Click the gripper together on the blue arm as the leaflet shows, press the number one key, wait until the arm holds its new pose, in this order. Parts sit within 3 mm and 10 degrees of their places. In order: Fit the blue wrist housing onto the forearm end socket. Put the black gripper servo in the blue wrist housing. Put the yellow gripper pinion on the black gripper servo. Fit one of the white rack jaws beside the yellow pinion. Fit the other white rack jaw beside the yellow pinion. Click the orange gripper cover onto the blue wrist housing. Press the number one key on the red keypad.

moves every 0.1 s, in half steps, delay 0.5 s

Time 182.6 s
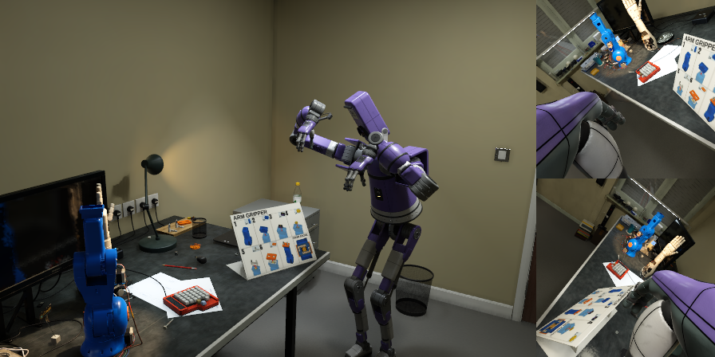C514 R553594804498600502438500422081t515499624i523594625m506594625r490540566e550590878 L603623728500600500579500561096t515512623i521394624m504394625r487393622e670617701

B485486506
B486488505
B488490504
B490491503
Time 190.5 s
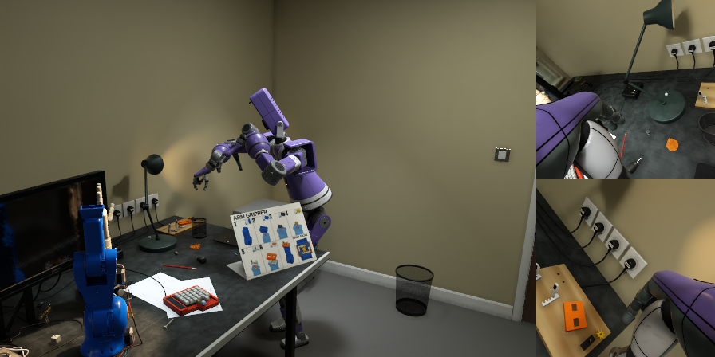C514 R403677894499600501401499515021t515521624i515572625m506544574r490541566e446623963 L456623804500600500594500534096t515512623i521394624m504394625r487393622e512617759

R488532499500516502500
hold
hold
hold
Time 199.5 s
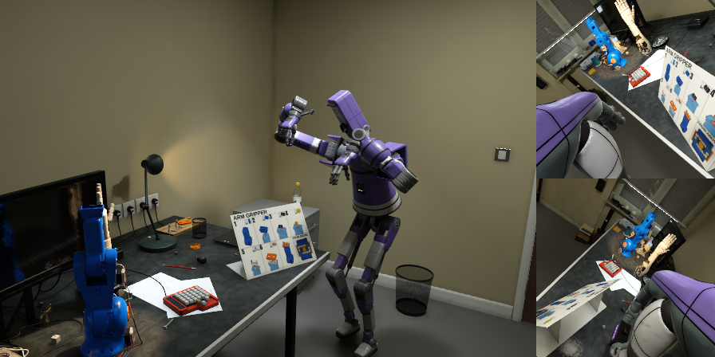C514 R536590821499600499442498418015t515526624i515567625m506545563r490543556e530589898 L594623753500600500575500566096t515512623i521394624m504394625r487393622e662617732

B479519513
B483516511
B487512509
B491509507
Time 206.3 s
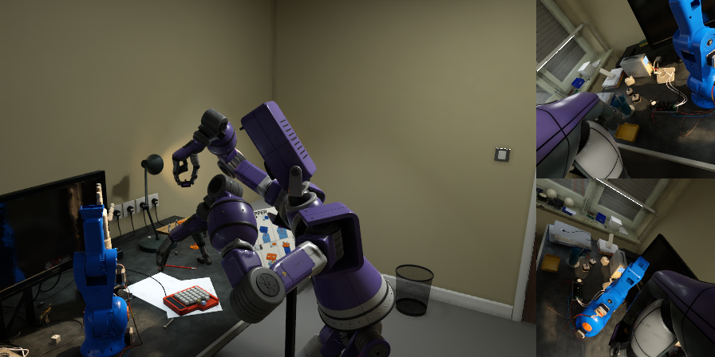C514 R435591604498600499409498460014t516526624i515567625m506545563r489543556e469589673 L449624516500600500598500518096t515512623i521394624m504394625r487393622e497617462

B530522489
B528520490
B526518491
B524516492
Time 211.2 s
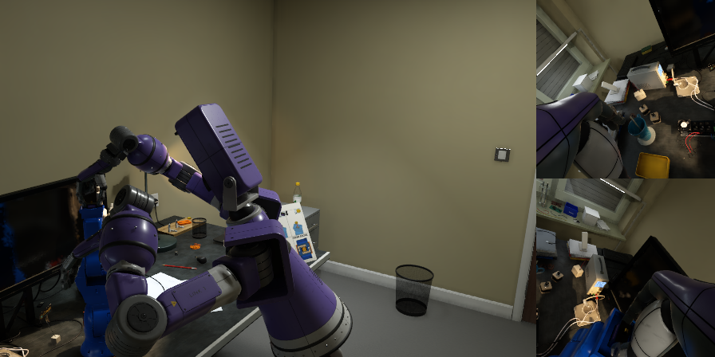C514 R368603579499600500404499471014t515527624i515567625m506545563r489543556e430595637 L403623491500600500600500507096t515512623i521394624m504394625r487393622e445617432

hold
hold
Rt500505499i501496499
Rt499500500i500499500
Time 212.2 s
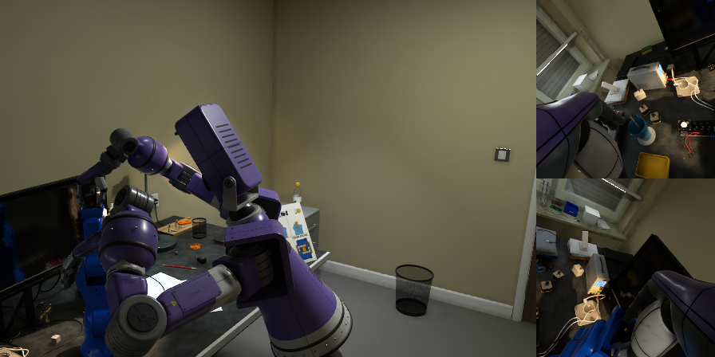C514 R368604579499600500404499471015t515526624i515568625m506545563r489543556e431596637 L403623491500600500600500507096t515512623i521394624m504394625r487393622e445617432

Rt501496500
hold
R502494499
R502486499i500502500
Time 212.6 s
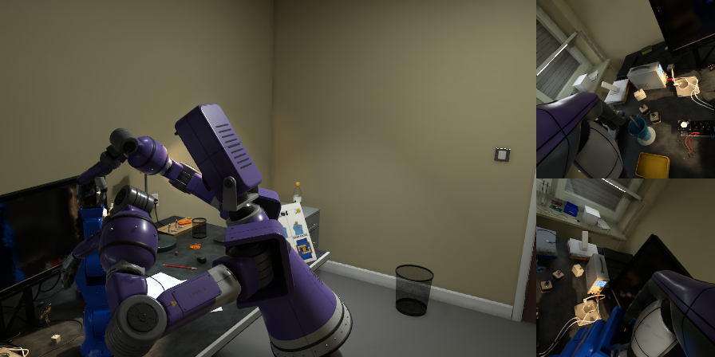C514 R368604579499600500404499471018t515525624i515570626m506545563r489543556e431596637 L403623491500600500600500507096t515512623i521394624m504394625r487393622e445617432

R512474502t500495501
R527468502t500499501i500501500m500499502r500499502
R549468504t500501500m500499506r501498506
R573474505t500502500i500499500r501497506
R587482506m500500506r501498507e532492530
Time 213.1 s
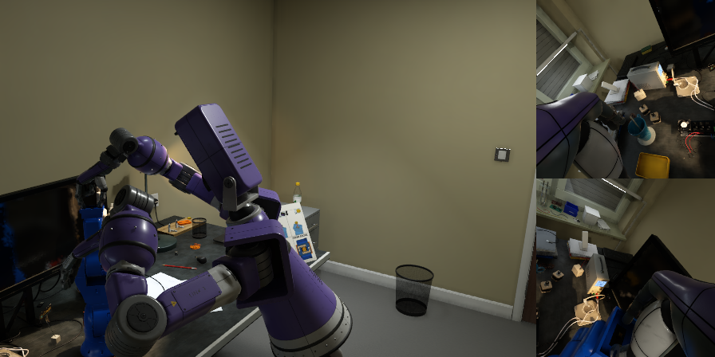C514 R368604579499600500404499471019t515524624i515570626m506545563r489543556e431596637 L403623491500600500600500507096t515512623i521394624m504394625r487393622e445617432

R587486506m500500506r500499505e534490529
R576490506e529490523
R558492504m500500502
R538494502m500500501r500500501
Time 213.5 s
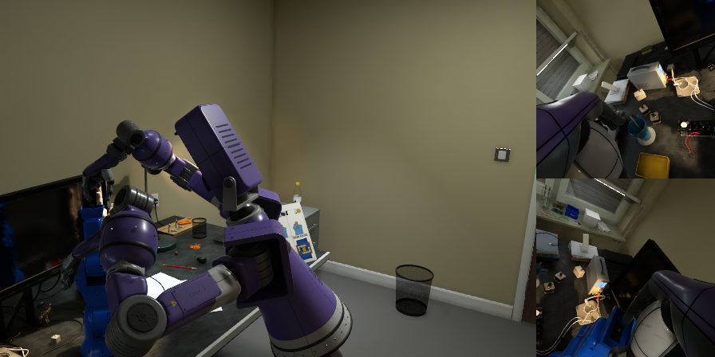C514 R375597579498600500404498471021t515521625i515572626m506543567r490542559e432593638 L403623490500600500600500507096t515512623i521394624m504394625r487393622e445617432

R518498501
hold
R500500500
hold
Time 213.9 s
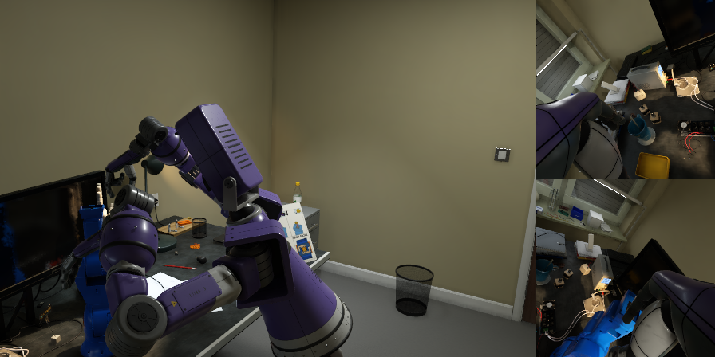C514 R392595581498600500404498472020t515522624i515571626m506543573r490540565e438592644 L403623491500600500600500507096t515512623i521394624m504394625r487393622e445617432

hold
B498498501
B495497502
B493495503
B491493503
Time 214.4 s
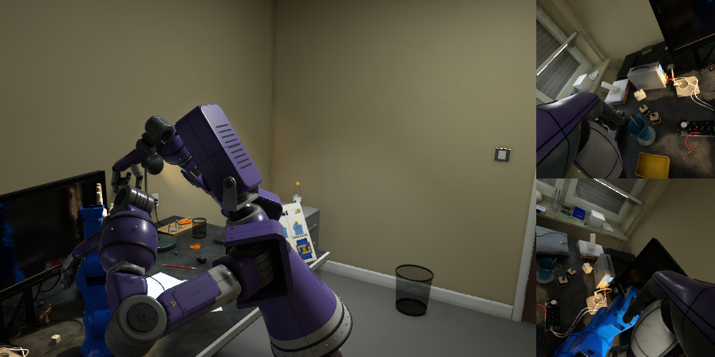C514 R395594581499600500404499471020t515522625i515571626m507543574r490540566e440591645 L403623491500600500600500507096t515512623i521394624m504394625r487393622e445617432

B488491504
B486490505
B484488506
B481486507
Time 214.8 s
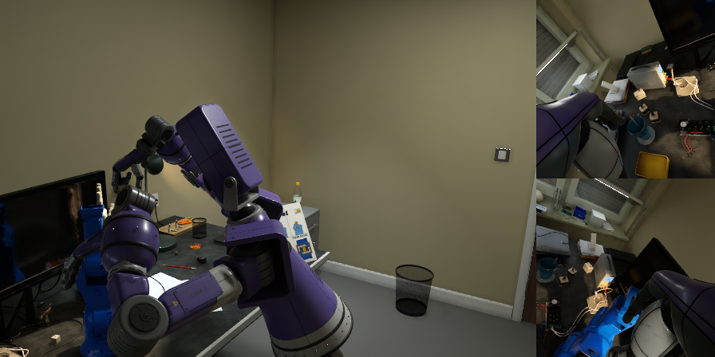C514 R396594581499600500404499471020t515522625i515571626m507543574r490540566e441591645 L404624491500600500600500507096t515512623i521394624m504394625r487393622e446617433

B479484508
B477483509
B475481509
B472480510
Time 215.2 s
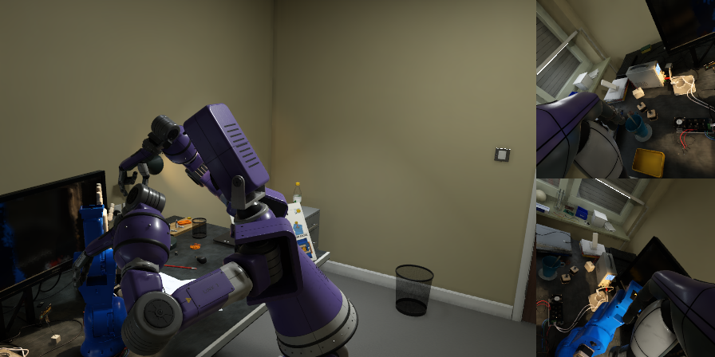C514 R401594584499600500405499470020t515522625i515571626m507543574r490540566e444591648 L410623494500600500600500508096t515512623i521394624m504394625r487393622e451617435

B470478511
B469476512
B467474512
B464473513
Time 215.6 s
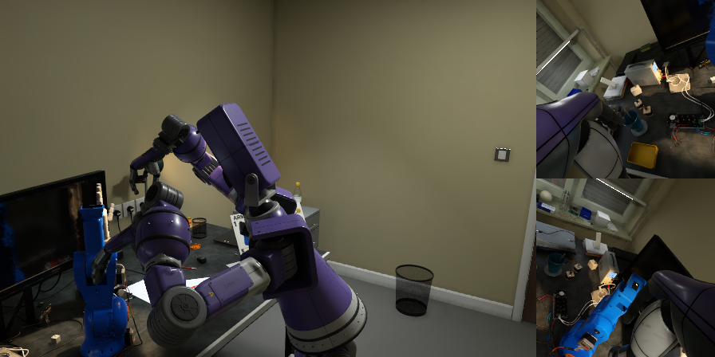C514 R408594589499600500405499468020t515522625i515571626m507543574r490540566e449591654 L419623499500600500599500511096t515512623i521394624m504394625r487393622e462617441

B462472514
B460470515
B459469515
B458468516
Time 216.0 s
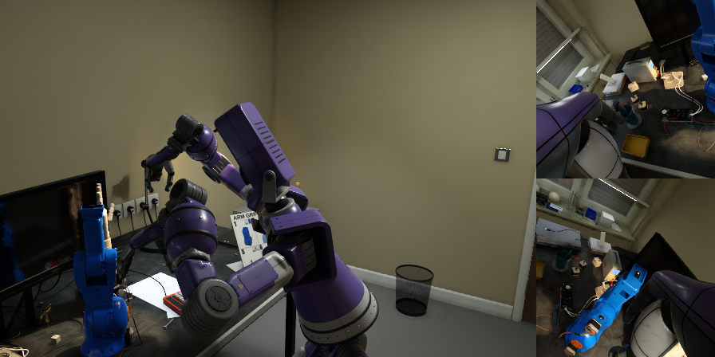C514 R418594596499600500407499465020t515522625i515571626m507543574r490540566e457591662 L433623506500600500599500514096t515512623i521394624m504394625r487393622e476617450

B456467517
B454465517
B452464517
B451463518
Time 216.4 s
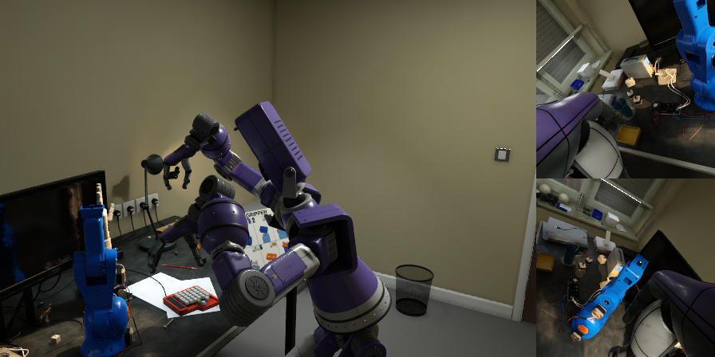C514 R431594605499600500408499461020t515522625i515571626m507543574r490540566e467591672 L449623516500600500598500518096t515512623i521394624m504394625r487393622e494617461

B450462519
B449461520
B447460520
B447459520
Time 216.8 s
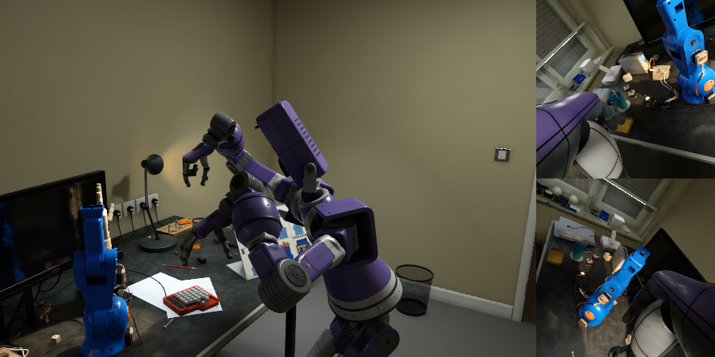C514 R445594617499600500410499456020t515522625i515571626m507543574r490540566e478591685 L467624528500600500597500522096t515512623i521394624m504394625r487393622e515617475

B446459520
B445458521
B445458521
B443456521
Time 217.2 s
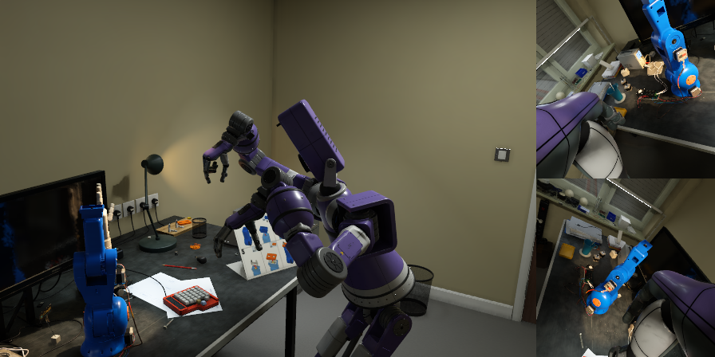C514 R461594630499600500413499452020t515522625i515571626m507543574r490540566e489591700 L488624544500600500596500528096t515512623i521394624m504394625r487393622e538617493

B443457521
B443457521
B442456522
B442456522
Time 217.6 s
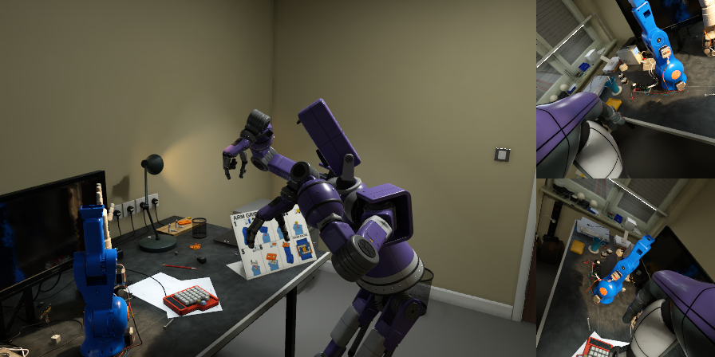C514 R477594646499600499416499447020t515522625i515571626m507543574r490540566e501591718 L509623561500600500594500533096t515512623i521394624m504394625r487393622e561617513

B442456521
B443456521
B443456522
B443456522
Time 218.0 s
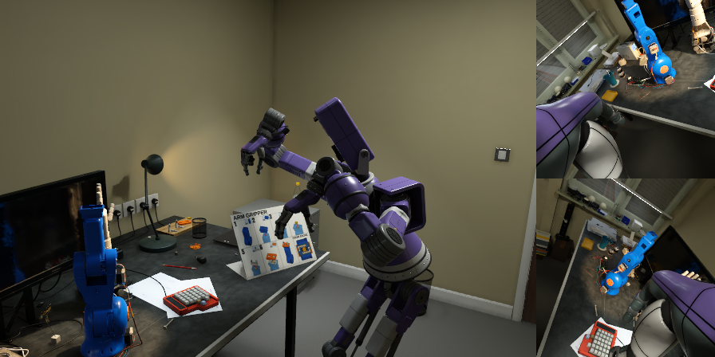C514 R493594664499600499419499441020t515522625i515571626m507543574r490540566e512591737 L530624581500600500592500539096t515512623i521394624m504394625r487393622e585617537

B441455522
B443456521
B443456521
B444458521
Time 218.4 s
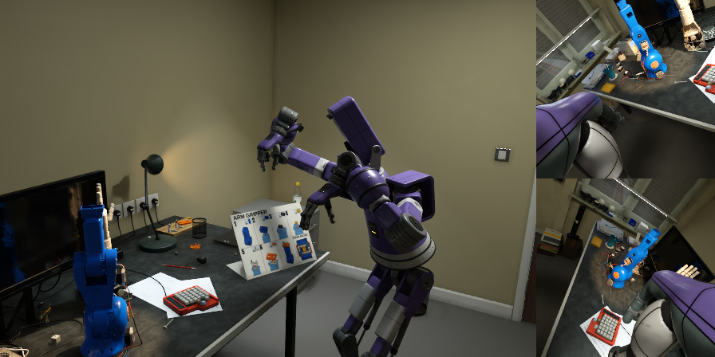C514 R507594683499600499423499436020t515522625i515571626m507543574r490540566e523591757 L550623603500600500589500545096t515512623i521394624m504394625r487393622e608617562

B444458521
B444457521
B445458521
B447459520
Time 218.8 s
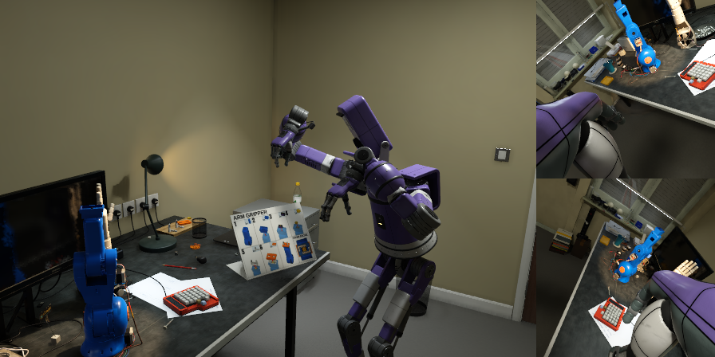C514 R521594703499600499427499432020t515522625i515571626m507543574r490540566e531591778 L568623626500600500586500550096t515512623i521394624m504394625r487393622e629617588

B447460520
B448461519
B449461519
B452463518
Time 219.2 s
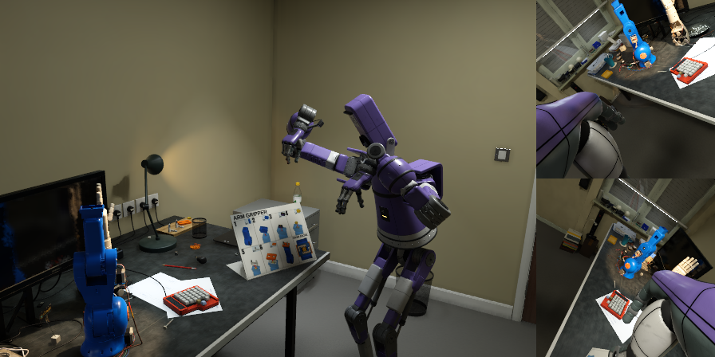C514 R533594723499600499431499427020t515522625i515571626m507543574r490540566e539591798 L585623648500600500583500555096t515512623i521394624m504394625r487393622e647617615

B452464518
B453465518
B455466517
B456467516
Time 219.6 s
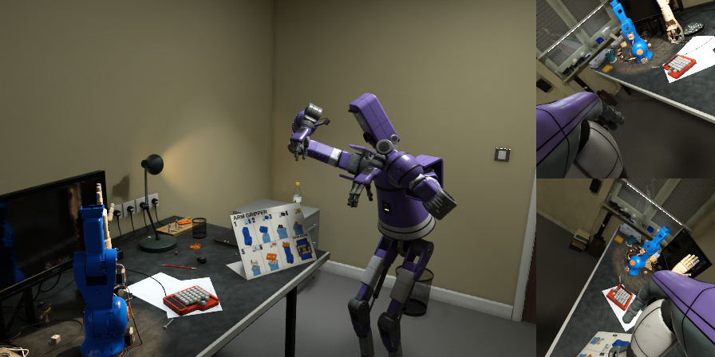C514 R543594742499600499435499424020t515522625i515571626m507543574r490540566e545591818 L599623671500600500580500560096t515512623i521394624m504394625r487393622e664617641

B458468515
B461470515
B462471514
B464473513
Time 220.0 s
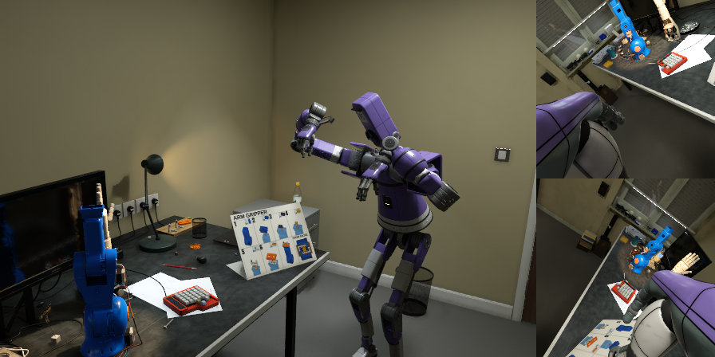C514 R551594760499600499439499420020t515522625i515571626m507543574r490540566e549591836 L610623691500600500577500564096t515512623i521394624m504394625r487393622e677617666

B465474513
B467475513
B469477512
B471478511
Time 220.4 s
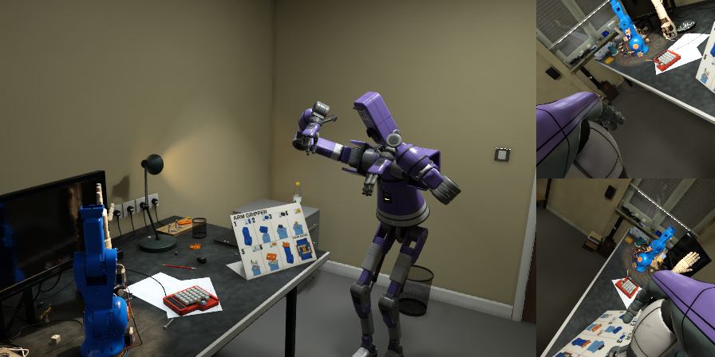C514 R557594776499600499443499418020t515522625i515571626m507543574r490540566e552591852 L620623710500600500574500567096t515512623i521394624m504394625r487393622e687617688

B474481509
B476482508
B478484508
B480485508
